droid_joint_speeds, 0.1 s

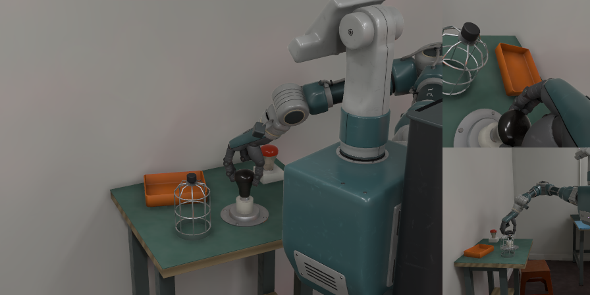R joints 117 65 -124 121 66 -50 51, 513 -199 99, 0 0 -100, 97 25 0, 40, tips 15 19 124, 23 74 126, 6 74 126, -10 41 57, -22 41 52. Torso joints 534. Camera -570 863 862, 67 -61 -41, -68 -73 -1

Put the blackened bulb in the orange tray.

[0.15, 0.00, -0.24, -0.40, 1.49, 0.53, -2.43, 0.73, 0.000, 0.000, 0.000, 0.000, 0.000, 0.000, 0.000, 0.000, 0.000, 0.000, 0.000, 0.000, 0.000, 0.000, 0.000, -0.002]
